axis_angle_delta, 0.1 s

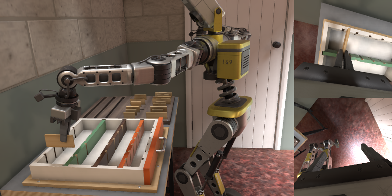R 270 -395 211, 0 0 -100, 0 -100 0, 110. L 246 765 102, 21 9 -97, 43 -90 1, 5. Base. Camera -431 1212 455, 57 -77 -30, -82 -58 -6

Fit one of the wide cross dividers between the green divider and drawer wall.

right position: 0.0 0.0 0.0
left position: -0.1 1.3 -0.3; rotation: 0.95 0.31 -0.05 0.5; gripper: 0.0
base: 0.0 0.0 0.0
